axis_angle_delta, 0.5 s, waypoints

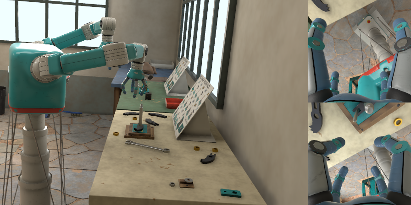R 447 -232 188, -4 10 -99, -98 20 6, 67, tips 0 -41 123, 41 0 123, 0 40 123, -41 0 123. L 350 -55 295, 0 0 -100, 0 -100 0, 126, tips 0 73 123, 73 0 123, 0 -73 123, -73 0 123. Base. Camera -128 -1811 549, 39 89 -23, 92 -38 8

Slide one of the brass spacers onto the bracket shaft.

right position: 8.5 13.0 -12.1; rotation: 0.71 0.55 -0.43 8.9; gripper: 6.8; thumb: 0.0 0.0 0.0; index: 0.0 0.0 0.0; middle: 0.0 0.0 0.0; ring: 0.0 0.0 0.0
base: 0.0 0.0 0.0
